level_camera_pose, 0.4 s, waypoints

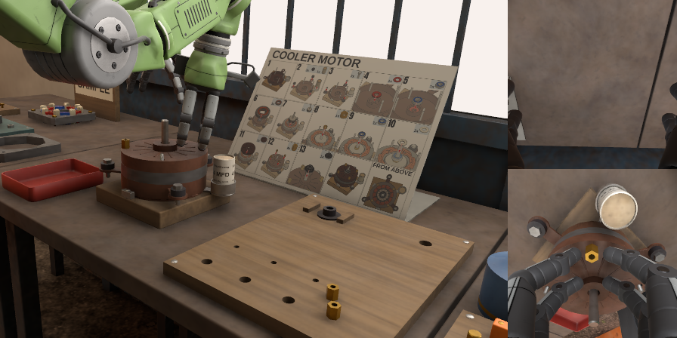R -96 204 811, -18 98 -2, 11 0 -99, 22, tips 18 -19 147, 18 19 146, -18 19 146, -18 -19 147. L -207 182 1109, 0 100 0, -79 0 62, 126, tips 19 86 139, 18 -86 139, -18 -86 139, -18 87 139. Base. Camera 307, 2 30 95, 100 -6 0
R476551453482598498511500401022t500500500i500500500m500500500r500500500 L448545527500600500421500562126t500500500i500500500m500500500r500500500 B500500500

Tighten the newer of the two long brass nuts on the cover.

R476551453482598498511500401012t500506500i500496500m500495500r500505500 Lt500501500i500499500m500501500r500499500
